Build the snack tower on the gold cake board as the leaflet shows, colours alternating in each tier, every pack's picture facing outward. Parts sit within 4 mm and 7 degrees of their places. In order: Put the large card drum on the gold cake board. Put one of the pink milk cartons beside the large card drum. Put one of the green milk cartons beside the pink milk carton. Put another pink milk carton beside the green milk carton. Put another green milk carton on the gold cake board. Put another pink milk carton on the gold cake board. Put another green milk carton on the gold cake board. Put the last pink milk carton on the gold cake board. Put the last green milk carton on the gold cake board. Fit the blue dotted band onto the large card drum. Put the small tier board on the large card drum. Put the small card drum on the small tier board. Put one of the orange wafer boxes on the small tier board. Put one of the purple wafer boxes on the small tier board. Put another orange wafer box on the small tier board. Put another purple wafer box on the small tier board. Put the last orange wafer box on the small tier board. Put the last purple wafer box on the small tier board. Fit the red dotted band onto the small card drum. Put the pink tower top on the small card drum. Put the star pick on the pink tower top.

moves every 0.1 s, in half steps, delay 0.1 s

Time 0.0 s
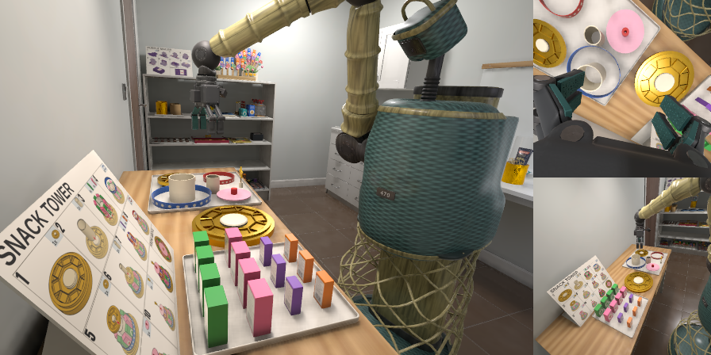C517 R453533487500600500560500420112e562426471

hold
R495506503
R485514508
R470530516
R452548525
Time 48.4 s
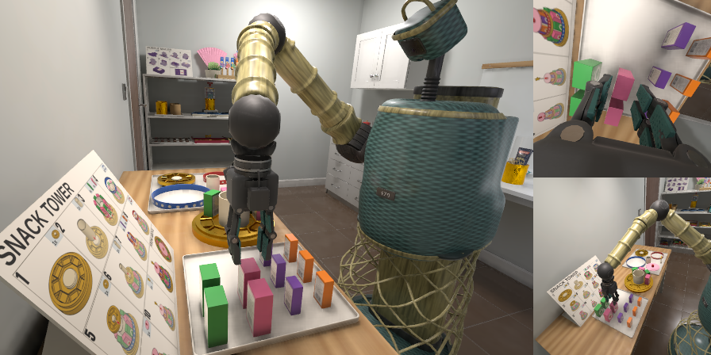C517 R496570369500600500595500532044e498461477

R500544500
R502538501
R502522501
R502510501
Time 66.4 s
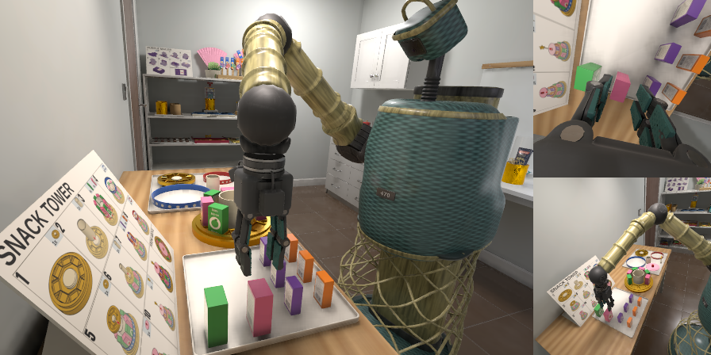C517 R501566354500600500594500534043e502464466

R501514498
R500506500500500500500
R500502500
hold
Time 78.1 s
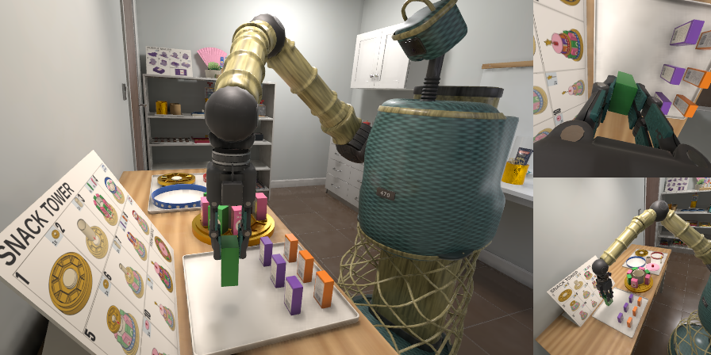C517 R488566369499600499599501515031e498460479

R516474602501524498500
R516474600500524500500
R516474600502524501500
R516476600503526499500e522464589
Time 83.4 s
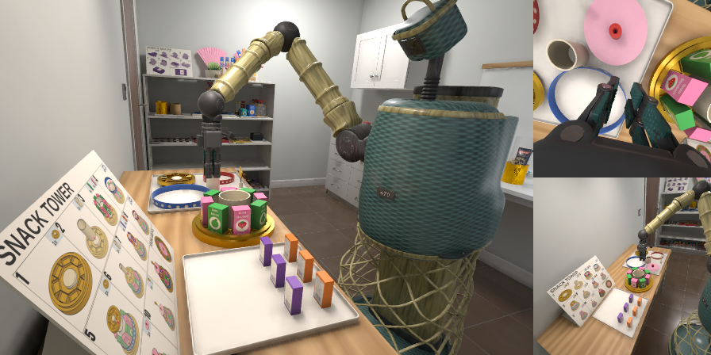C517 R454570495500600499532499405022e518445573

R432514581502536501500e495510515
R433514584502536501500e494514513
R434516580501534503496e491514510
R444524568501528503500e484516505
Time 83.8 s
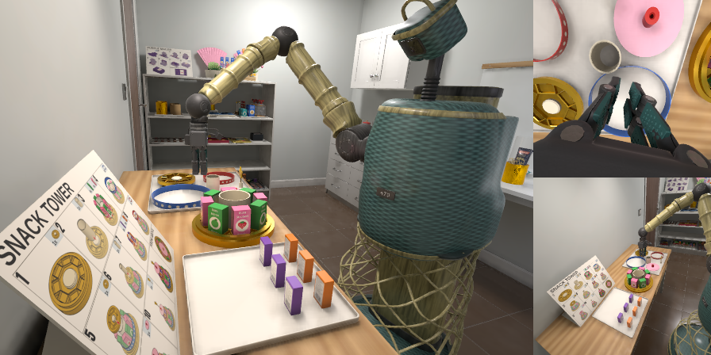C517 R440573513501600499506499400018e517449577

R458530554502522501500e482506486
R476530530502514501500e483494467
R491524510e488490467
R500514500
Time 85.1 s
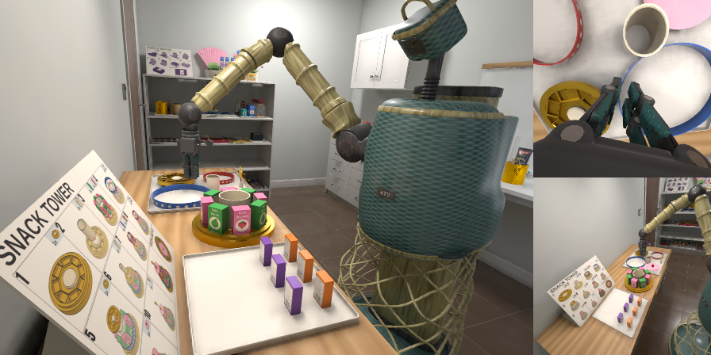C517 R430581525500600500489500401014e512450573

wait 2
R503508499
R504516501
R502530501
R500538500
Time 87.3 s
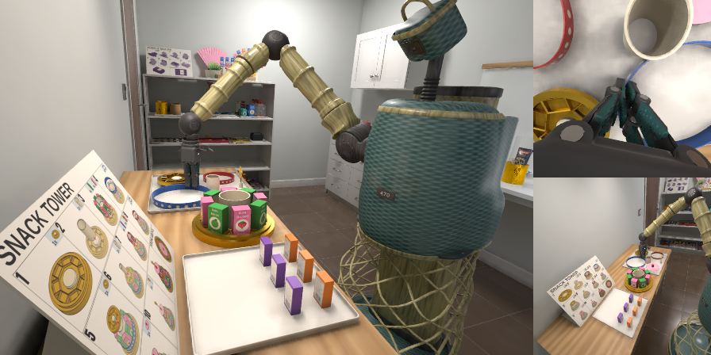C517 R430590525500600500489500401004e508453572

hold
R500486500
R500470500
R503448499e525482508
R503432499e532476510
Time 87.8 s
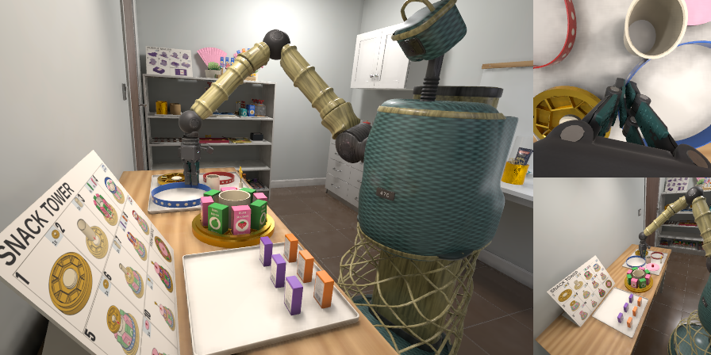C517 R430587525500600500489500401004e509452572

R506414496e545458491
R513404487e556434451
R534406467e562424430
R553422446e564426418
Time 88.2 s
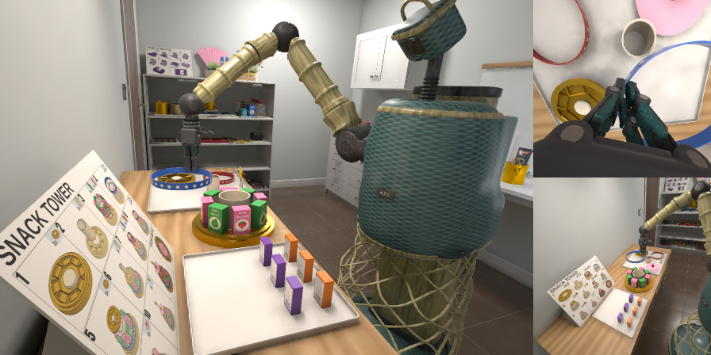C517 R431570525500600499489499401004e519443569

R569450436e562434406
R575474430e558442403
R578484426e558450405
R579484425e561456402
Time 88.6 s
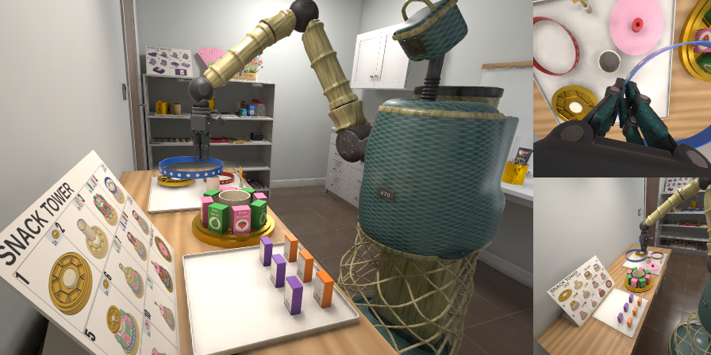C517 R445558511499600500489500401004e533428549

R581482425e567460396
R581484425e573466389
R579484425e580472383
R579486425e586480376
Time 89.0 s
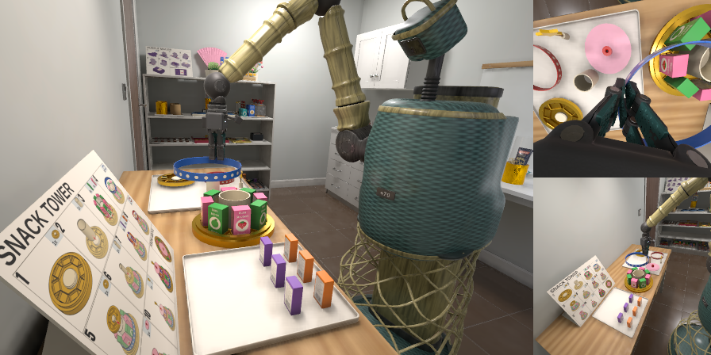C517 R462554495499600500489500401004e548418526

R579490425e589488373
R576500428e584500382
R558526445e543506419
R538552466e499510458
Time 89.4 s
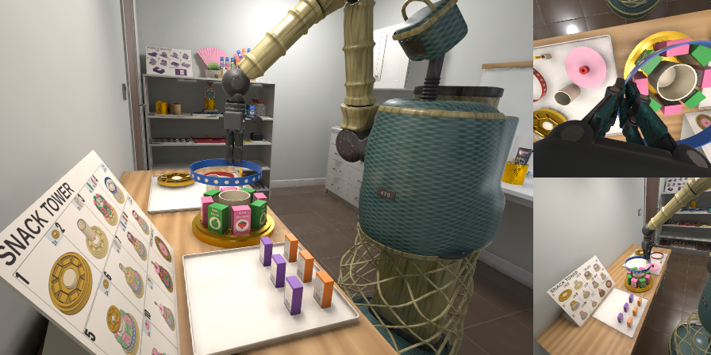C517 R478552479499600500489500401004e568416499

R517550487e476508484
R506534496e476504496
R503516499500500500500e483502501
R503508499
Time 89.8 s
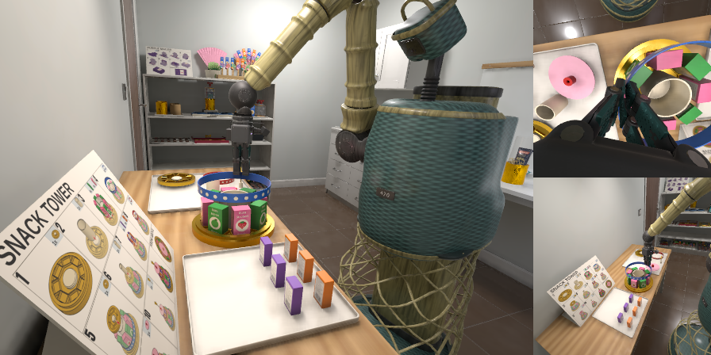C517 R483561475500600500489500401004e566418492

R500504500
hold
hold
R498510499
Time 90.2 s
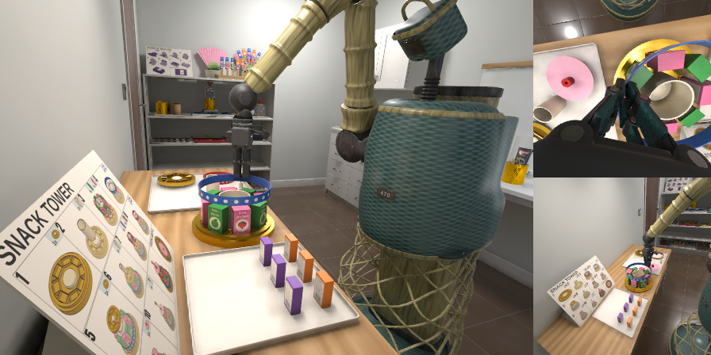C517 R483563475500600500489500401004e565418492

R498522499
R498530499
R498528499
R501520498
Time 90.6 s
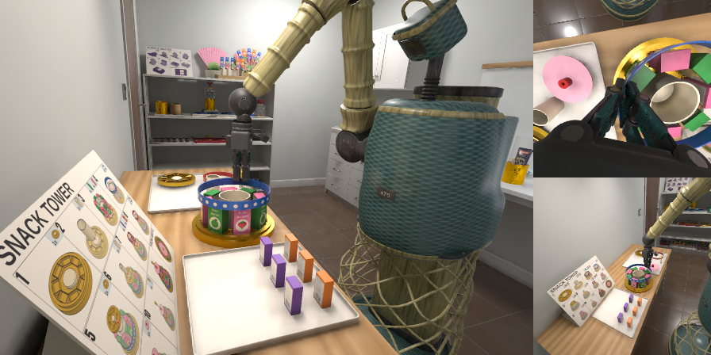C517 R483567475500600500489500401004e561419491

R501516496
R501510498
R501506498500500500510
R500500500500500500508
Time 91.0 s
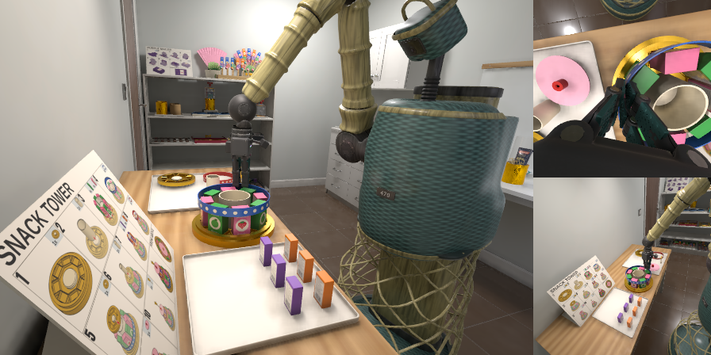C517 R483570474500600500489500401004e558420490

hold
hold
hold
R503490499
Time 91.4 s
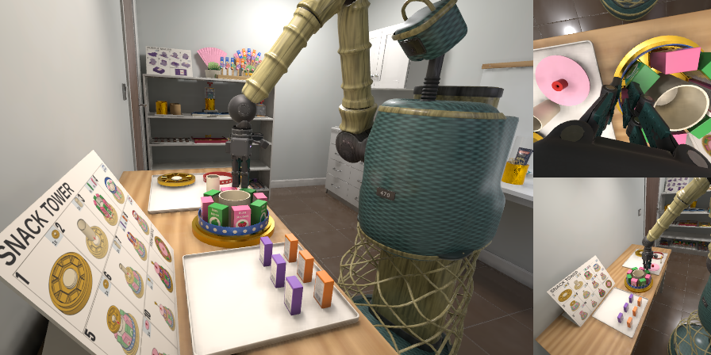C517 R483571474500600500489500401014e557420490

R503480499
R500476500
R500478500
R500486500
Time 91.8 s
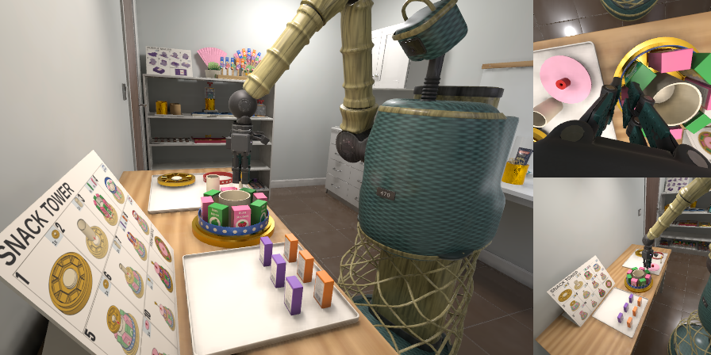C517 R483567474500600500489500401014e560419491

R500492500
hold
hold
hold
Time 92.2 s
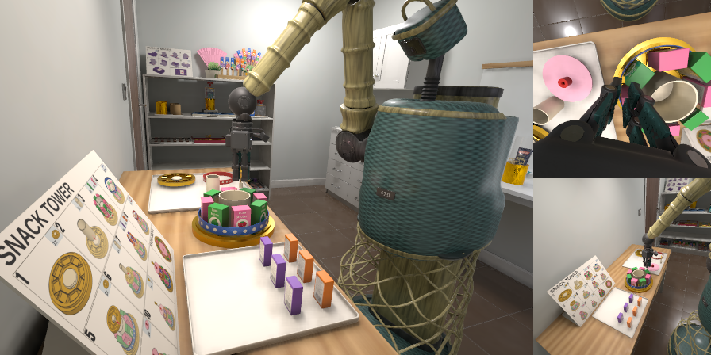C517 R483565474500600500489500401014e562419491

hold
R491500508500500500503
R481502521499502497509
R462506538500502494500
R446508556499502491508
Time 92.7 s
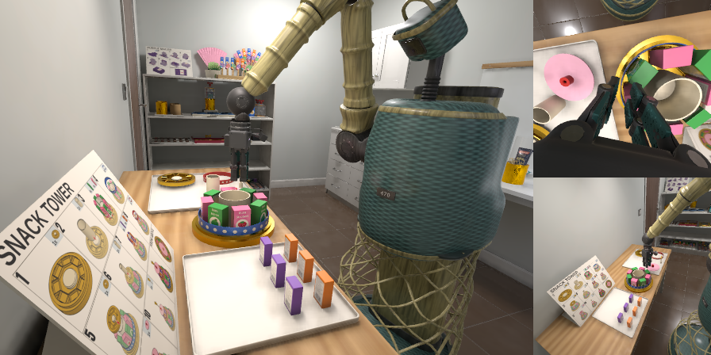C517 R481565476501600500489500401023e560419493

R435510565499502491500
R428510574499502491509
R428510574499502491500
R426510573501502490508
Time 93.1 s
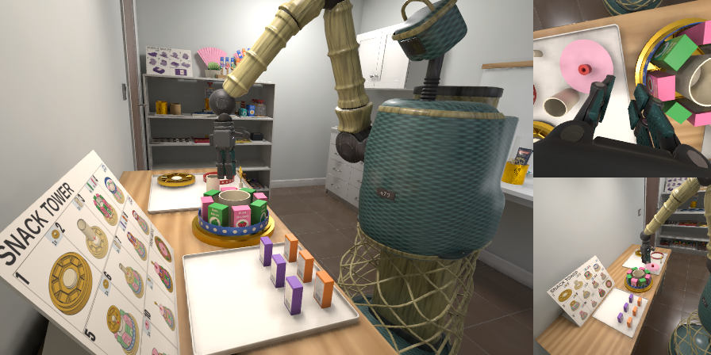C517 R467567490508600498487499401040e544422502

R426510575501502490500
R426510575499502491508
R427510575499502491500
R427510575499502491509
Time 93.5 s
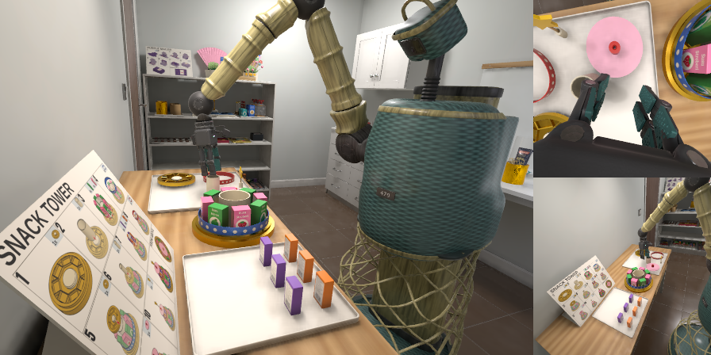C517 R451570506516599497486500401057e528428512

R427510571501504490500
R426510573501504490508
R426510575499502491500
R427510575499502491508
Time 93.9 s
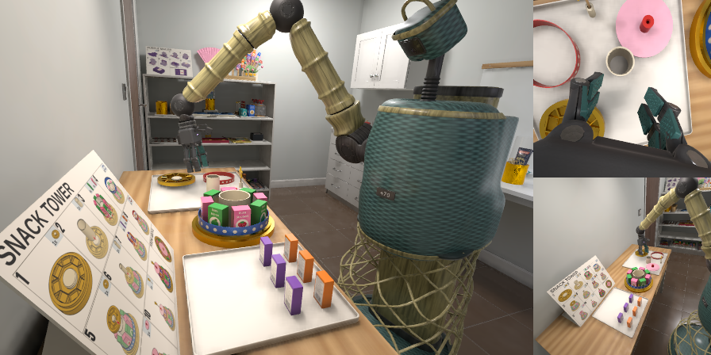C517 R435572522523597496483500401074e512437521

R428510574499502491500
R429510570499502491506
R438516562498502493500
R451522554500502494500
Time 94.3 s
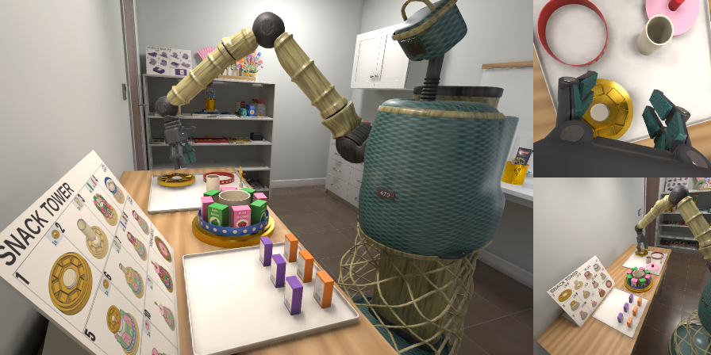C517 R419574539531595494482500402088e499449531

R471524531
R491520508
R501512498
R503504497
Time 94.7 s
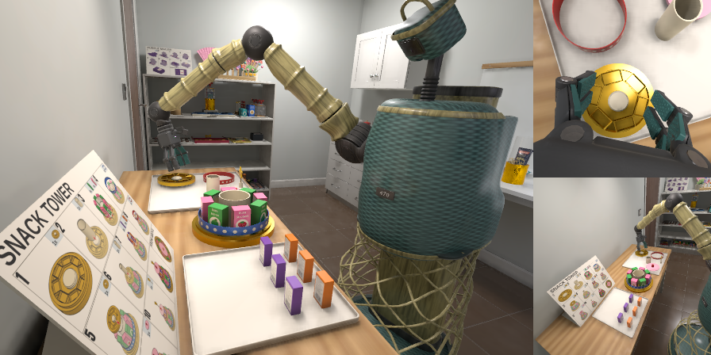C517 R411579546534594494481500402088e491458535

R501502498
hold
hold
hold
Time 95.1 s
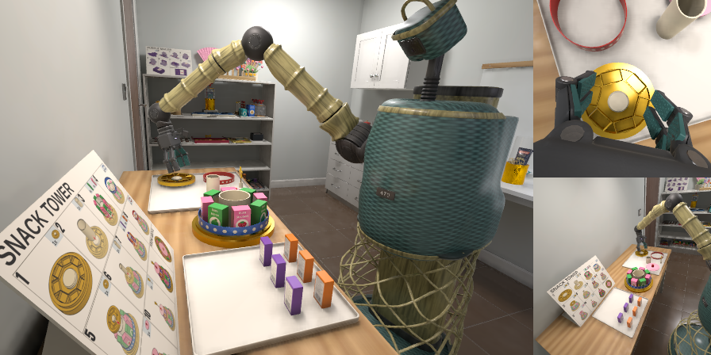C517 R411580546533594494481500402088e491458535

hold
hold
R503508499
R503520497500498500500
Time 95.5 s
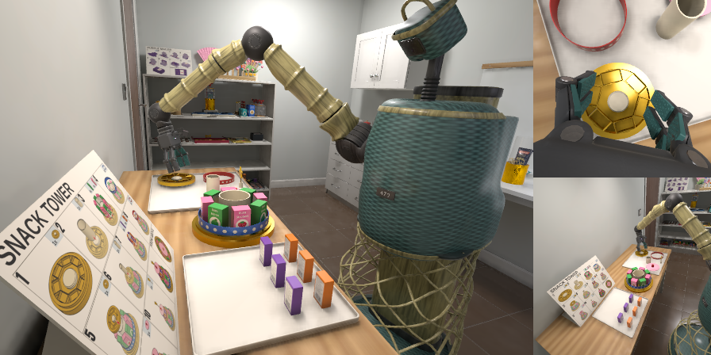C517 R412580546533594494481500402088e491458535

R501532496
R501538498
R502530501
R502518501
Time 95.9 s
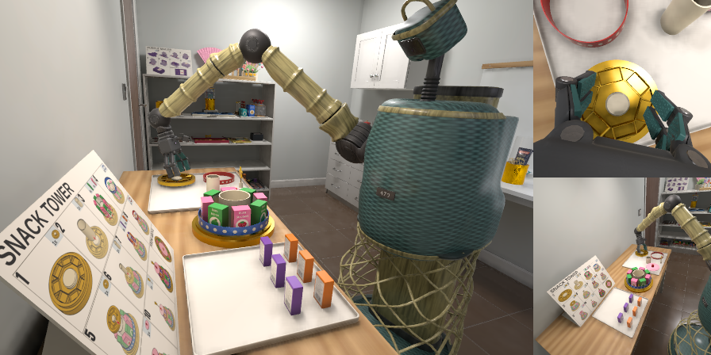C517 R412587546534594494482500402088e488461535

R501508498
R501504498
hold
R501498498500500500490
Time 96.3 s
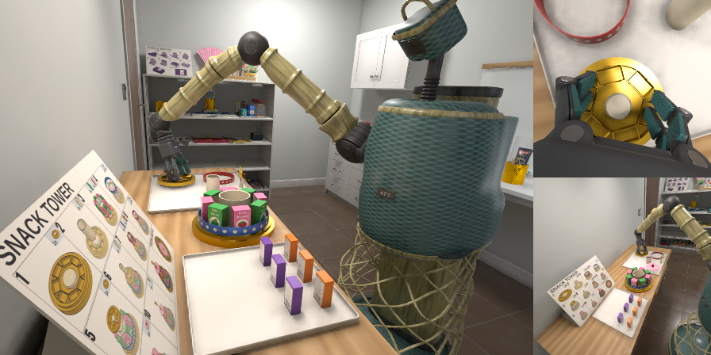C517 R412590546533594494482500402088e487462535

R501498498
hold
hold
hold
hold
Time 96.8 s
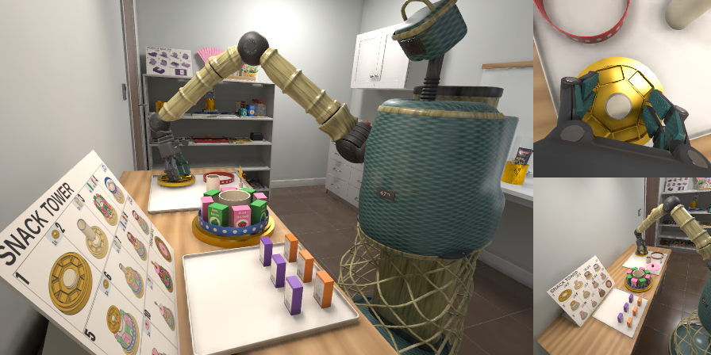C517 R412590546534594494482500402082e487463535

R502486501
R503470499
R504448493
R512434483
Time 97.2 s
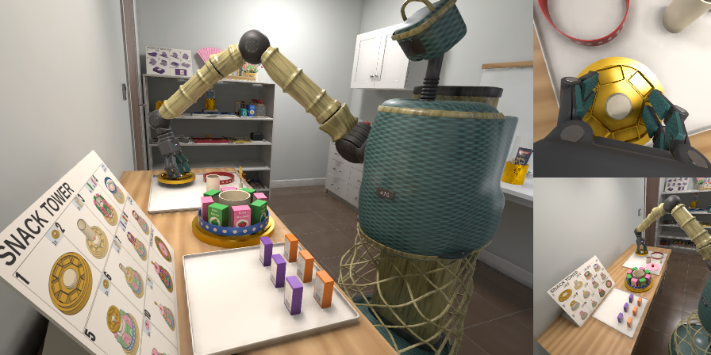C517 R412586546534594494482500402082e488461535

R529440457
R545456431
R557468415
R560474410
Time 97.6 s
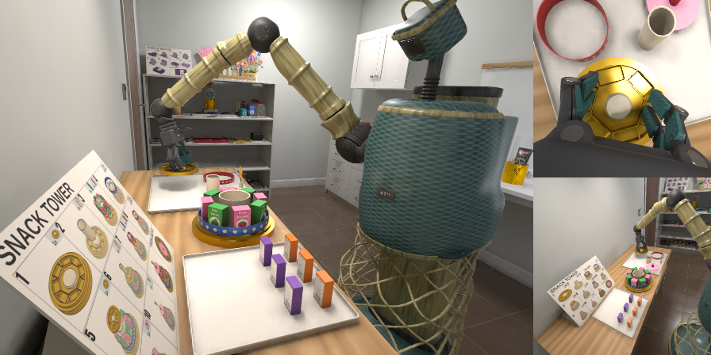C517 R419575535533594494482500402082e496452530

R561476408
R559478408
R561478408
R561478408
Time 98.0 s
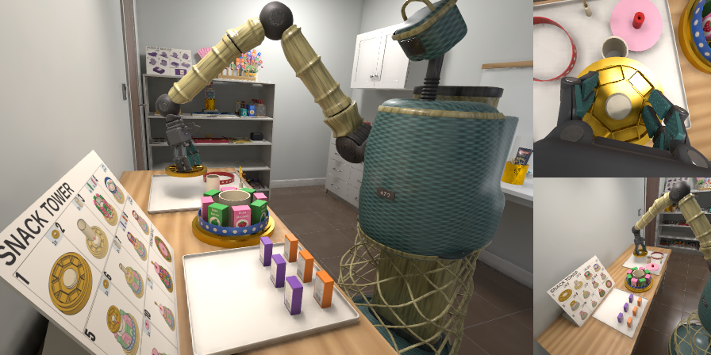C517 R432570515533594494482501402082e506442519

R561476408
R559478408
R559478408
R561478408498502499500
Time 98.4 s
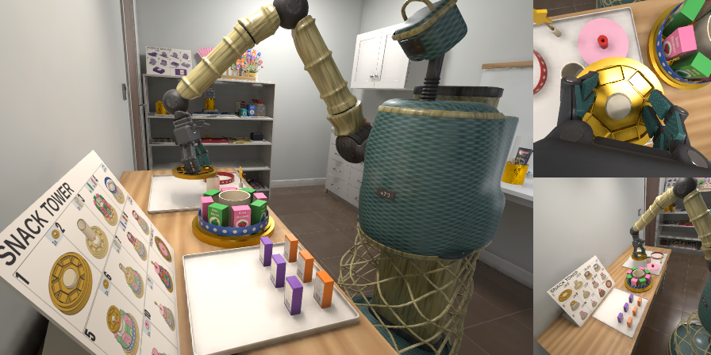C517 R445566495533594495482501402082e517435509

R561478408
R559478408
R558478410
R559478408
